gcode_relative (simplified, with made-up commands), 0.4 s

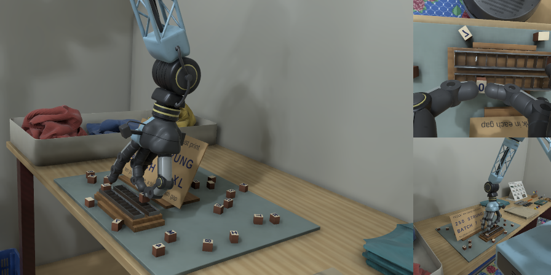R 554 -24 68, -21 0 -98, -23 97 5, 7, tips 0 -17 158, 30 100 173, 0 14 160, -30 100 174. Base. Camera 288 -922 443, 40 88 -25, 92 -39 8

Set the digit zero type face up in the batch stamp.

G91 G1 X0.1 Y0.0 Z-10.0 A0.0 B0.0 C0.0 S0.0
